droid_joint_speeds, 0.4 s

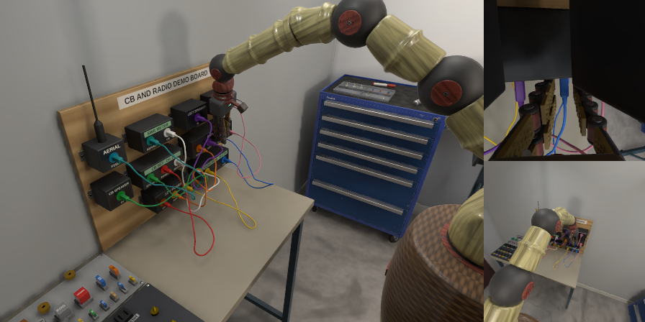R joints -3 50 2 66 -16 50 5, 853 -20 226, 21 -20 -96, 10 -97 23, 23. Torso joints 329. Camera 138 736 743, 55 -66 -52, -77 -64 1

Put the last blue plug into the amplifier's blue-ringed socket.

[0.00, -0.02, 0.00, 0.02, 0.00, 0.00, 0.00, 0.82, 0.000]
